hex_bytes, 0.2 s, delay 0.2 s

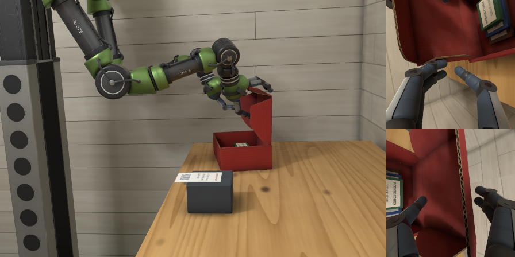R 209 197 1416, 69 50 53, 57 -82 2, 92, tips 0 -55 145, 12 54 147, -12 54 147. L 165 220 1585, 76 47 -44, -41 88 24, 14, tips 0 16 146, 12 -15 147, -12 -15 146. Base. Camera 1187, -1 19 98, 100 4 0

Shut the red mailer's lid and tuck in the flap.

84E7417618008008004428008008008008008008008008008558947BE800800800E39800800800800800800800800800800800800
